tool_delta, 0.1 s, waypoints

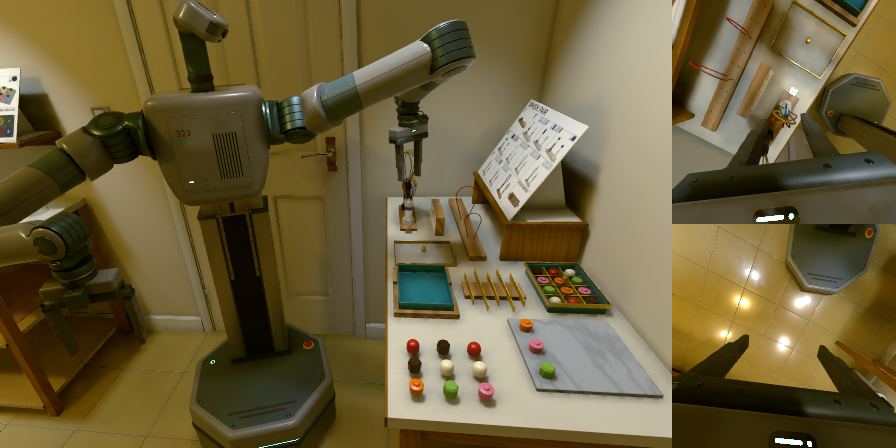R -516 557 602, 0 100 0, 98 0 18, 128. L 224 442 1218, 5 100 -4, -85 2 -52, 62. Base. Camera 635, -3 45 89, 100 6 0

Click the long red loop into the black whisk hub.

R500500500500500500500 L518477466500499512500 B500499500
